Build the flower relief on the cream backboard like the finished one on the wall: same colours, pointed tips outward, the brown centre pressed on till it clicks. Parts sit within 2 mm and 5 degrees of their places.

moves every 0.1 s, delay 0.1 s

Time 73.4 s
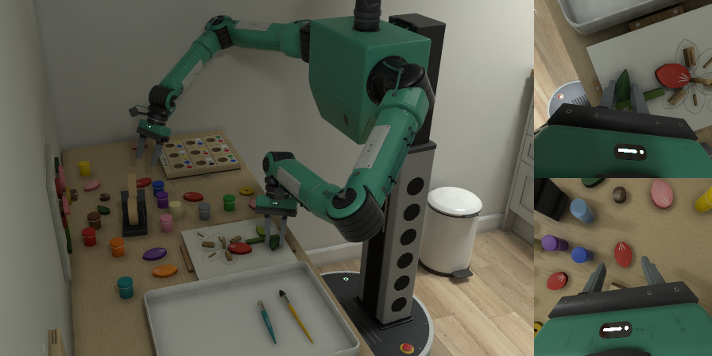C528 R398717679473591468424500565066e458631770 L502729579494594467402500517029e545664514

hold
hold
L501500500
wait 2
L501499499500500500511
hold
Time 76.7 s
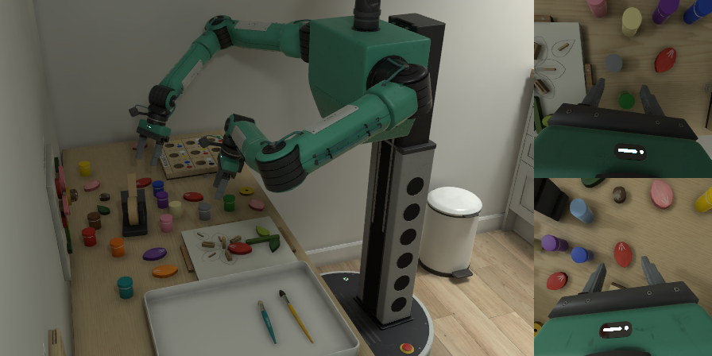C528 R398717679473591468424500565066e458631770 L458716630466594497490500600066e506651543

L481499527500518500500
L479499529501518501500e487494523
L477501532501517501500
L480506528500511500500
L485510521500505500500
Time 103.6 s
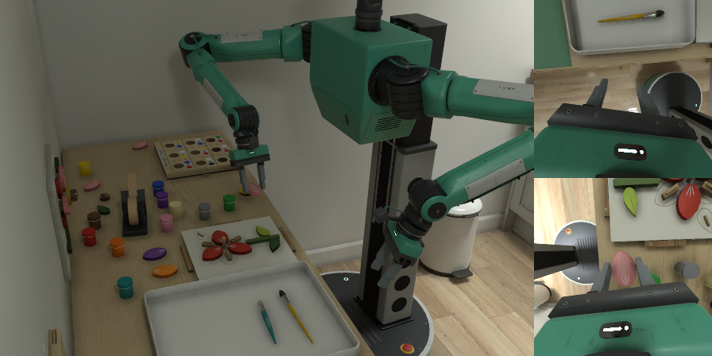C528 R487714625515594470410500457045e439634722 L559706513458591498494500600056e663613532

R485499447499504500500e498500453
R485499447499504500500
R485499447499504500500
R485499447500503500500
R485499447500503500500
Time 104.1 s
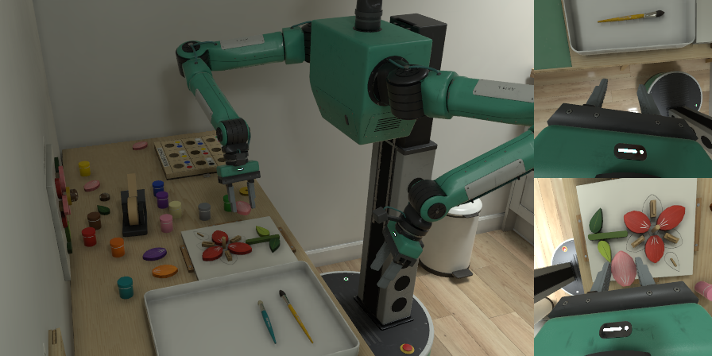C528 R480714595513594469407501463045e439635698 L559706513458591498494500600056e663613532

R485500447499504501500
R485504448499504501500
R486510452499503501500
R490518466
R494523482499501500500
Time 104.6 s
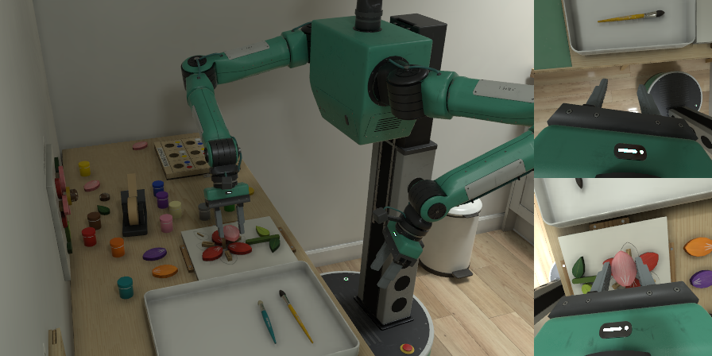C528 R473717567511594468405500468045e446640674 L559706513458591498494500600056e663613532

R497519494
R499511499
R500505501
hold
hold
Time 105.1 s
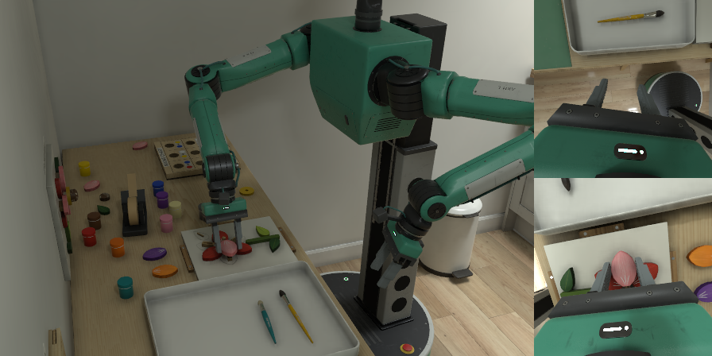C528 R472724564511594467405500469045e449645670 L559706513458591498494500600056e663613532

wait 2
R500502503500500501500
R500506503501500501500
R500506503
R500503502
R500502502
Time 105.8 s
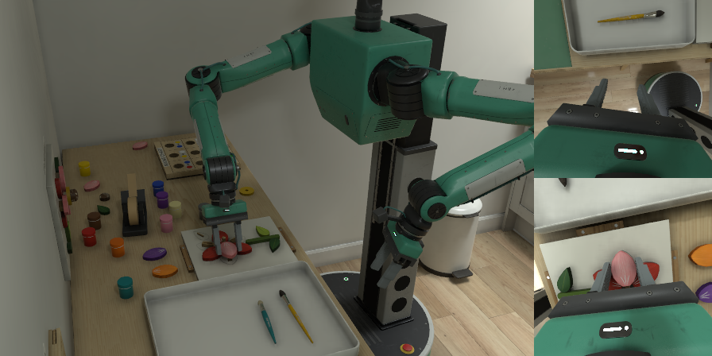C528 R472726565510594468405500469045e450646669 L559706513458591498494500600056e663613532

R500503501
R500503501
R501502501
hold
hold
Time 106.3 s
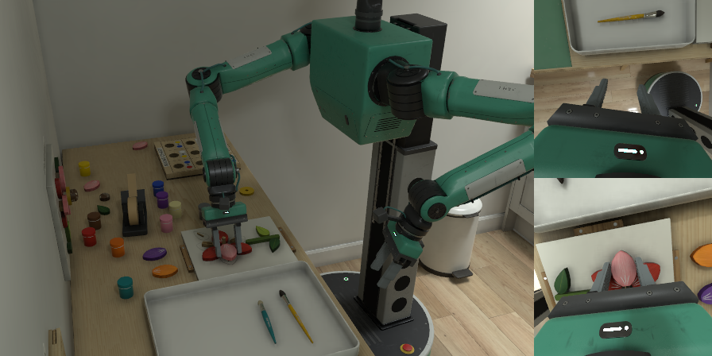C528 R471728565510594468405500469045e450647669 L559706513458591498494500600056e663613532

hold
hold
hold
R500499501500500500511
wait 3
R501495502
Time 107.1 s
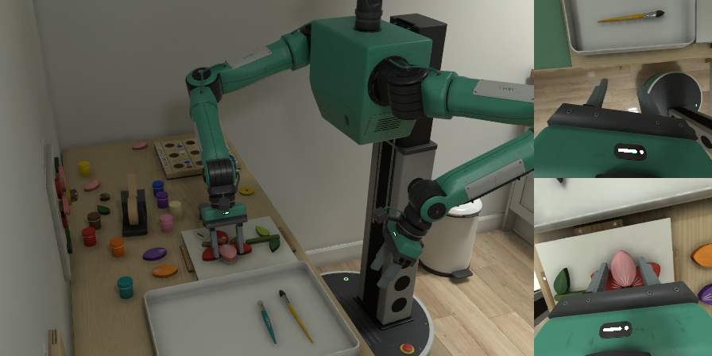C528 R471728565510594468405500469056e450647669 L559706513458591498494500600056e663613532

R500487503
R495478511500502500510e492483511
R488472525500505500500
R482476536500510500500
R479487542500515500500
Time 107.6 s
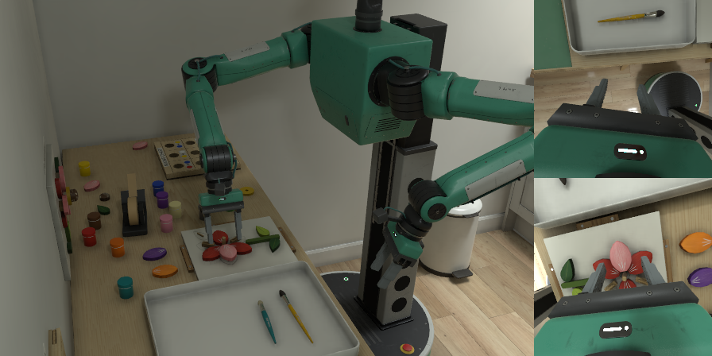C528 R468719571508594468403500474066e446641674 L559706513458591498494500600056e663613532

R479496540500518500500
R481499535500519500500
R484500530500520500500
R485499527500520500500
R485499527500519500500
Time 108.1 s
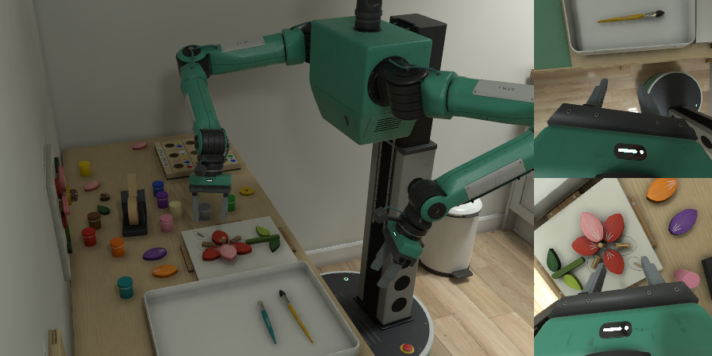C528 R457717590497594467400500508066e440637693 L559706513458591498494500600056e663613532

R485499527500519500500
R486500527500520500500e498497521
R486499527500520500500
R486499527500519500500
R486499527500519500500
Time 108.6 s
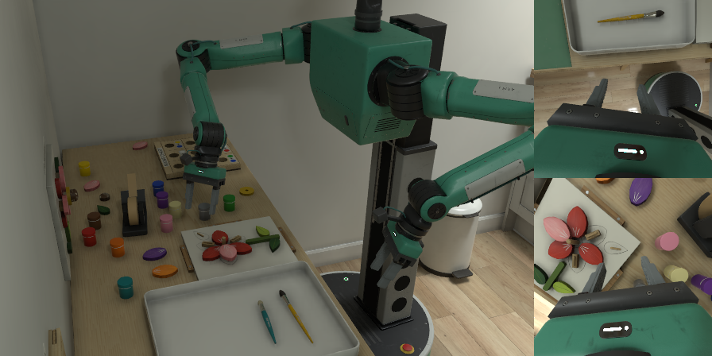C528 R448717603485594470410500543066e439636705 L559706513458591498494500600056e663613532

R486500528500519500500
R486500528500519500500
R486500528500520500500
R486499527500520500500e501498517
R487499527500519500500
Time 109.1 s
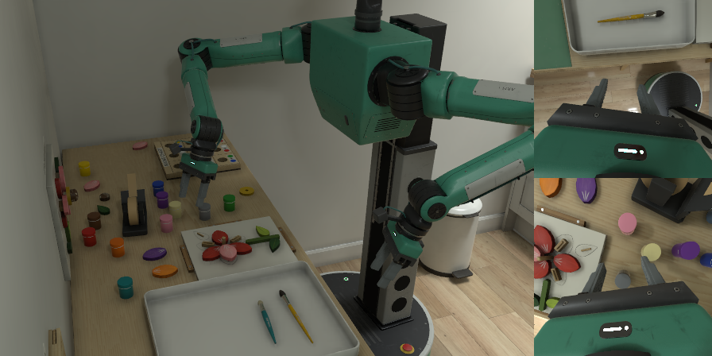C528 R440717617476594477431500572066e439638716 L559706513458591498494500600056e663613532

R486499527500519500500
R487500528500519500500
R487499529500520500500
R487499528500520500500
R486499528500519500500e503499514
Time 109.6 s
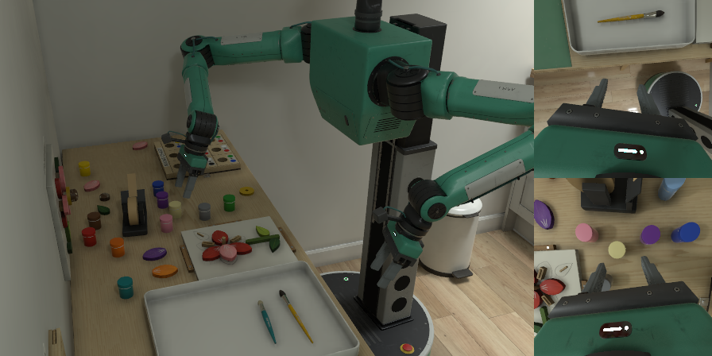C528 R433717631469594487461500592066e440638726 L559706513458591498494500600056e663613532

R487500528500519500500e503498514
R487499528500519500500
R487500528500519500500
R487499528500520500500
R488499528500520500500
